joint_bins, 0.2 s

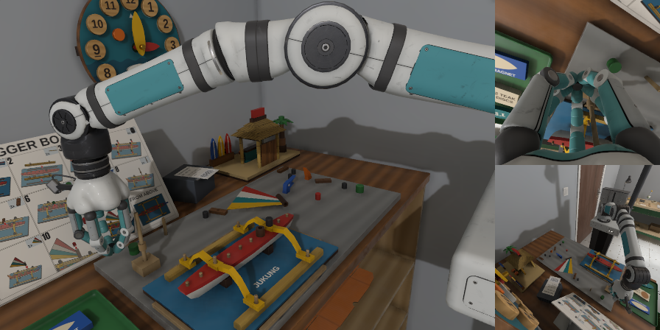R joints -30 65 43 0 72 149, 696 371 83, 0 0 -100, -48 -88 0, 10, tips 0 -12 146, 12 -4 147, 7 10 146, -8 10 146, -12 -4 146. Torso joints 660. Base. Camera 119 589 432, 64 -69 -35, -75 -66 -6

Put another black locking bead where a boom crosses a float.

128 109 140 128 135 121 0 128 128 128 128 128 128 128 128 128 128 128 128 128 128 128 128 128 128 128
